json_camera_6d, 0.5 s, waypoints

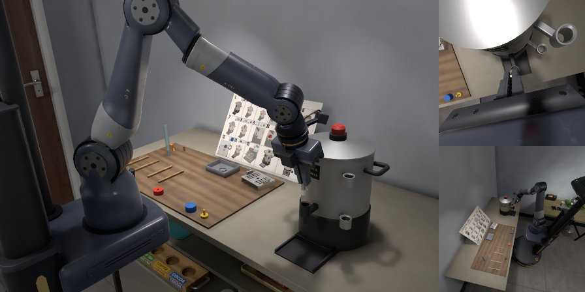R 207 81 969, 30 77 57, 69 23 -68, 5. Base. Camera 1460, -6 -92 -38
{"arm": {"position": [0.207, 0.081, 0.969], "rotation": [0.654, -0.599, 0.462, 0.694, 0.233, -0.681], "gripper": 0.005}, "base": [0.000, 0.000, 0.000]}

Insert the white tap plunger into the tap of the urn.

{"arm": {"position": [0.211, 0.103, 0.978], "rotation": [0.658, -0.594, 0.463, 0.694, 0.240, -0.678], "gripper": 0.005}, "base": [0.000, 0.000, 0.000]}
